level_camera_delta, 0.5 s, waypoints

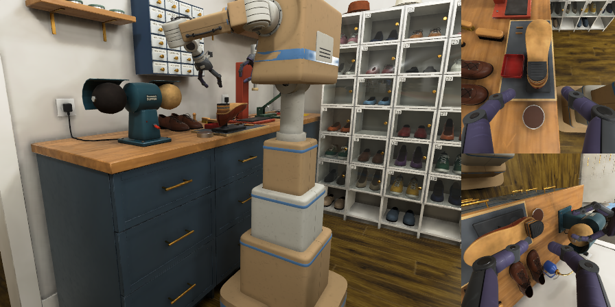R 68 -61 1602, -50 74 -45, -56 -67 -49, 28, tips 0 -23 146, 0 22 147. L -88 -21 1473, 36 77 52, 83 -1 -55, 67, tips 0 42 146, 0 -41 146. Base. Camera 1135, 0 22 98, 100 0 0

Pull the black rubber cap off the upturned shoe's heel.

R492532500460563451499t500500500i500500500 L521530536496503504501t500501500i500500500 B500500500
